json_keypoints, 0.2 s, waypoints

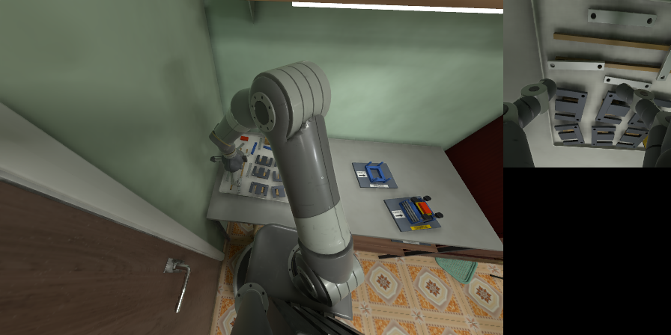R 405 335 91, 2 -16 -99, 99 12 0, 76, tips 0 -51 176, 30 122 159, 0 48 178, -30 122 159. Base. Camera 7 173 835, 52 13 -85, 24 -97 0
{"arm": {"points": [402.9, 353.7, 209.5, 357.3, 328.8, 91.1, 452.7, 340.7, 90.9], "thumb": [0.0, -51.4, 176.2], "index": [30.3, 122.3, 159.2], "middle": [0.0, 48.1, 178.2], "ring": [-30.3, 122.3, 159.2]}, "base": [0.0, 0.0, 0.000]}

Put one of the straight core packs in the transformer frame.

{"arm": {"points": [452.2, 343.1, 209.3, 405.2, 321.4, 90.9, 500.6, 326.5, 90.7], "thumb": [0.0, -50.9, 176.2], "index": [30.3, 125.9, 155.6], "middle": [0.0, 48.2, 178.8], "ring": [-30.3, 125.9, 155.6]}, "base": [0.1, 0.0, 0.000]}
